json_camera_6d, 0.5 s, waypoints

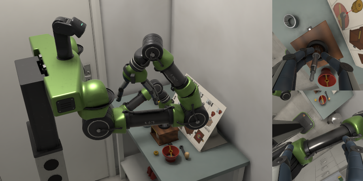R 5 33 1285, 8 82 56, 98 3 -19, 126, tips 0 -75 146, 12 74 147, -12 74 147. L 168 178 1950, -3 84 55, 97 15 -17, 19, tips 0 18 146, 12 -17 146, -12 -19 147. Base. Camera 2103, -4 -84 -54
{"right": {"position": [0.005, 0.033, 1.285], "rotation": [0.175, -0.569, 0.803, 0.981, 0.034, -0.190], "gripper": 0.126, "thumb": [0.000, -0.075, 0.146], "index": [0.012, 0.074, 0.147], "middle": [-0.012, 0.074, 0.147]}, "left": {"position": [0.168, 0.178, 1.950], "rotation": [0.225, -0.526, 0.820, 0.974, 0.150, -0.172], "gripper": 0.019, "thumb": [0.000, 0.018, 0.146], "index": [0.012, -0.017, 0.146], "middle": [-0.012, -0.019, 0.147]}, "base": [0.000, 0.000, 0.000]}

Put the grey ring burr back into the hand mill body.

{"right": {"position": [0.005, 0.033, 1.285], "rotation": [0.175, -0.570, 0.803, 0.981, 0.034, -0.190], "gripper": 0.126, "thumb": [0.000, -0.075, 0.146], "index": [0.012, 0.074, 0.147], "middle": [-0.012, 0.074, 0.147]}, "left": {"position": [0.167, 0.144, 1.929], "rotation": [0.225, -0.526, 0.820, 0.974, 0.150, -0.171], "gripper": 0.030, "thumb": [0.000, 0.025, 0.146], "index": [0.012, -0.024, 0.147], "middle": [-0.012, -0.023, 0.147]}, "base": [0.000, 0.000, 0.000]}
